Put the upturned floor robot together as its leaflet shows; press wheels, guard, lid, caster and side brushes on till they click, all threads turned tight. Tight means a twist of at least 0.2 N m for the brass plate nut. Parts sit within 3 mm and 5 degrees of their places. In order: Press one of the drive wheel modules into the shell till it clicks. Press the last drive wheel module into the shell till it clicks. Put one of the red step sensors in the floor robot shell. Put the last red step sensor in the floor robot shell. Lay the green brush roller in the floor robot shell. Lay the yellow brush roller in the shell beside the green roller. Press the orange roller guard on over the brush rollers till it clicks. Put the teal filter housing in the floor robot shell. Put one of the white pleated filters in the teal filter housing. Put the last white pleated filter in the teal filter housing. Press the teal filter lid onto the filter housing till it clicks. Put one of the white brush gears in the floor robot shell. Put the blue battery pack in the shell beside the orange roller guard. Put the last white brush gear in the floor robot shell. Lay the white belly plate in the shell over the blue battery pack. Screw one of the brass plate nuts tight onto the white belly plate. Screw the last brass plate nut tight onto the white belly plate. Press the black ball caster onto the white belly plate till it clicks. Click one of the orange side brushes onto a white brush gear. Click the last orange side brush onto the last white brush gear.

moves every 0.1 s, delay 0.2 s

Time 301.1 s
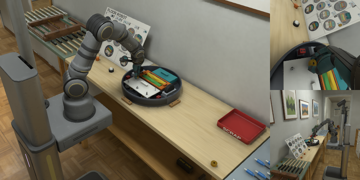C536 R505712574496599485526516595018t512524604i520554605m506555605e467611508

R501500499500547500500
R501500499499547499500
R501500499499551499500
R501499498499560499500
R501499498499568499500
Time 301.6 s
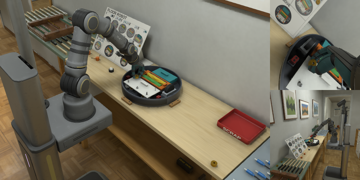C536 R505712574486599492580516557018t513524604i520554605m506555605e452609518

R501499498498574499500
R500499498498577499500
R500499498498578499500
R499499498498578499500
R499500499499578500500
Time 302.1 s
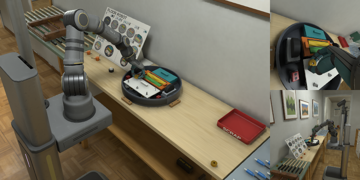C536 R506712574485599505595516473018t513524604i520554605m506555605e440616533

R498500499499578500500
R498500499500577500500
R498500500500577501500
R499500500500577501500
R499500500500572501500
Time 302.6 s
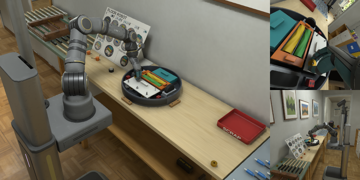C536 R505712574497599515523515404018t513524604i520554605m506555605e443629547

R499499500500559501500
R500499500500543501500
R500499500500525501500t500511497i499495498m500494498
hold
Ri498495499
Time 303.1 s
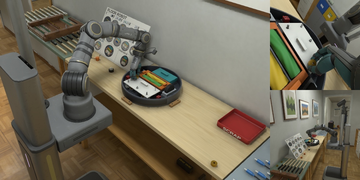C536 R505712574510599512439515422018t513523604i520554605m506555605e453636550

hold
hold
R500500500500499500500t501509498i499495499m499495499
R500500500500498500500t500503499i500498499m500498499
R500500500500494500500t500499500i501500500m500501500
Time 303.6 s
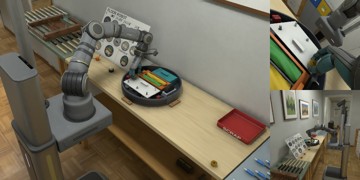C536 R505712574510599510431515429019t513523604i519554605m506555605e454637550

R500499500500488500500t500499500i500501500
R501499499500476500500t500498500i500502500m500502500
R501498499500464500500t500498500i500503500m500503500
R502498499500449500500t500497500i500503500m500503500
R502498499500436500500
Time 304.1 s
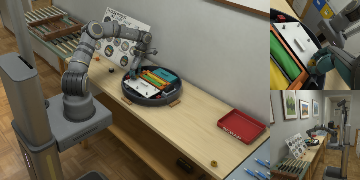C536 R505712574509599512439515422023t513521604i520556605m506557605e453636550

R502498499500428500500m500502500e468478489
R502498499500424499500i500501500
R502498500500422499500
R501499500500422499500i500501500
R501500501500422499500
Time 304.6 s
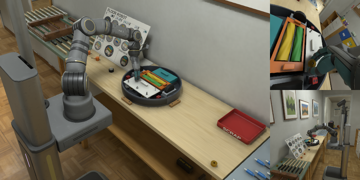C536 R505712574497599515515515402029t513519604i520559605m506560605e444630547

R501500501500422499500
R500500501500422500500
R500500501500422500500
R499500501500425500500
R500500501500428499500
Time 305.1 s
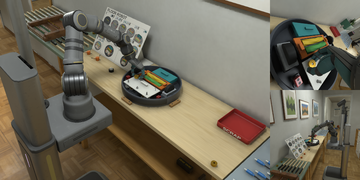C536 R506712574486599505593515465030t513518604i520560605m506561605e439617535

R500499501501435499500
R501498500501442499500
R502497500501448499500m499500500
R502498500501450500500
R501498500501449500500
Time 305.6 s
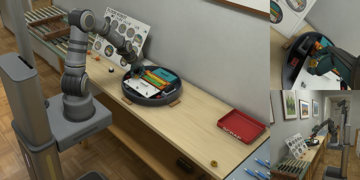C536 R505712574487599491582516555029t513518604i520560605m506561605e450610520

R501498501501447501500
R500497501502442501500
R500497502502434502500
R500497501502428502500
R500498501501424502500
